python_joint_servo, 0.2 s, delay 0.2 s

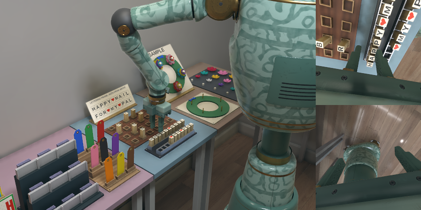R joints 9 -3 -12 85 37 -114 49, 379 -161 85, 0 0 -100, 0 -100 0, 110. L joints -8 81 -61 108 47 -39 28, 124 447 74, 0 0 -100, -58 -82 0, 32. Torso joints 537. Base. Camera -1210 314 924, 87 8 -49, 10 -99 1
right.servo_j([0.150, -0.045, -0.206, 1.486, 0.638, -1.986, 0.863])
right.gripper.move(0.110)
left.servo_j([-0.148, 1.409, -1.065, 1.883, 0.820, -0.675, 0.481])
left.gripper.move(0.032)
torso.move(0.537)
base.move(0.000, 0.000, 0.000)

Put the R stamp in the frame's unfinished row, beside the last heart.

left.servo_j([-0.070, 1.410, -1.087, 1.672, 1.124, -0.553, 0.084])
